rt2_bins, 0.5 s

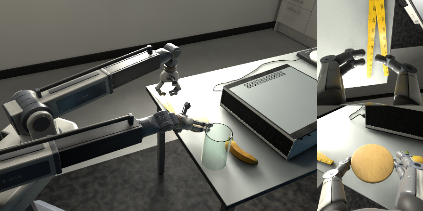R 534 555 70, 32 79 -53, 94 -32 9, 96, tips 0 -50 149, 12 67 147, -12 59 149. L 332 744 30, -5 -5 -100, -80 -60 7, 19, tips 0 19 130, 12 -18 130, -12 -18 130. Camera 723 -325 855, -30 73 -62, 92 38 0

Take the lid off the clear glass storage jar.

0 124 133 98 128 128 128 91 128 128 128 128 128 128 128 128 128 128 128 128 128 128 128 216 128 128 128 128 128 128 128 128 128
